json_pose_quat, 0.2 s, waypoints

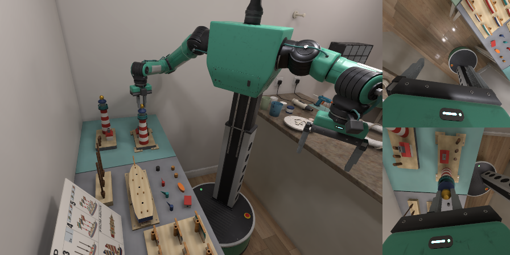R 296 -466 280, 0 0 -100, -94 35 0, 23. L 443 421 450, 0 0 -100, 0 -100 0, 110. Base. Camera 1039 357 782, -73 -47 -50, -57 82 7
{"right": {"position": [0.296, -0.466, 0.280], "rotation": [0.001, -0.571, 0.821, -0.001], "gripper": 0.023}, "left": {"position": [0.443, 0.421, 0.450], "rotation": [0.001, 1.000, 0.000, -0.002], "gripper": 0.110}, "base": [0.000, 0.000, 0.000]}

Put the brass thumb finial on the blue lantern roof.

{"right": {"position": [0.296, -0.466, 0.279], "rotation": [0.000, -0.391, 0.920, -0.001], "gripper": 0.013}, "left": {"rotation": [0.001, 1.000, 0.000, -0.001]}, "base": [0.000, 0.000, -0.001]}
